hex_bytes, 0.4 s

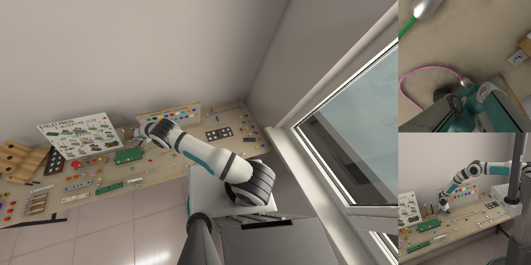R -386 975 491, -1 93 37, -3 -37 93, 26, tips 0 31 89, -17 8 106, 9 13 147, -10 13 147, 6 2 127. Base. Camera 996, 0 88 48, 100 0 0

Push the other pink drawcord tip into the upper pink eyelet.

7F07247D58F27FD800EB48008008008008008007F57F37F98138047F8800800800800800800
